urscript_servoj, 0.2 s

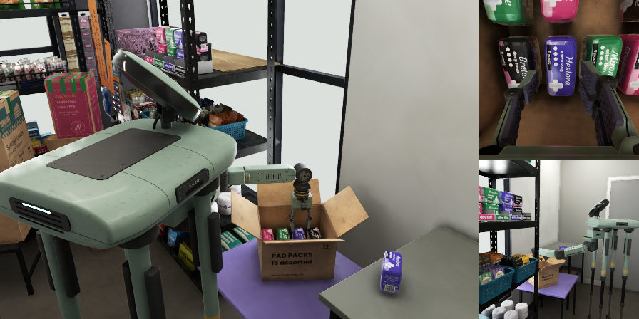R joints -25 81 91 79 96 88 98, 790 -162 689, -5 -3 -100, -47 88 0, 56. Torso joints 594. Base. Camera -610 -629 1641, 81 44 -40, 47 -88 -2
servoj([-0.4295, 1.4124, 1.5827, 1.3750, 1.6696, 1.5360, 1.7022])
rq_move(137)
set_torso([0.594])
set_base([0.000, 0.000, 0.0000])

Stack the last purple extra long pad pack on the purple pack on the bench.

servoj([-0.4300, 1.4096, 1.5858, 1.3764, 1.6738, 1.5314, 1.6995])
